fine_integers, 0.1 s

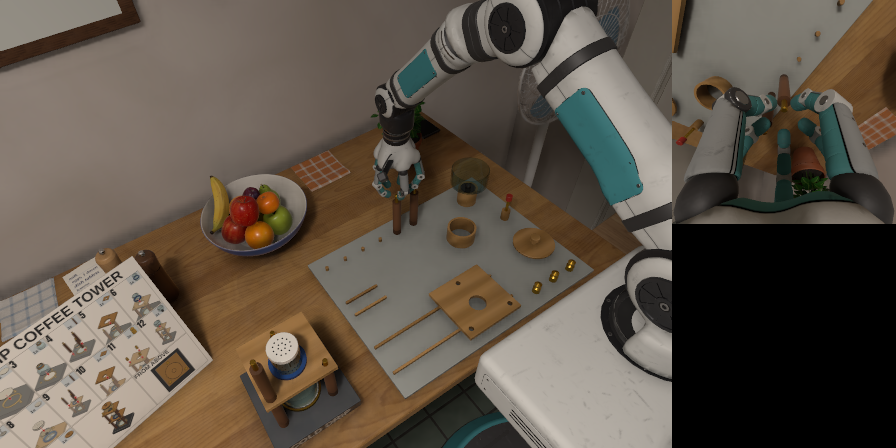R 667 -24 173, 0 0 -100, 95 -31 0, 38, tips 0 -27 146, 25 -8 147, 16 22 146, -16 21 147, -25 -8 147. Base. Camera -6 464 949, 62 -29 -73, -51 -85 -10
66695,-2372,17251,25379,18471,45,3778,0,-2718,14641,2543,-831,14662,1561,2204,14646,-1557,2142,14652,-2529,-833,14682,0,0,0

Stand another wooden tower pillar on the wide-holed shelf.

66689,-2379,14845,25387,18472,30,3790,0,-2638,14666,2482,-784,14662,1537,2142,14677,-1543,2167,14681,-2469,-818,14667,-1,2,3
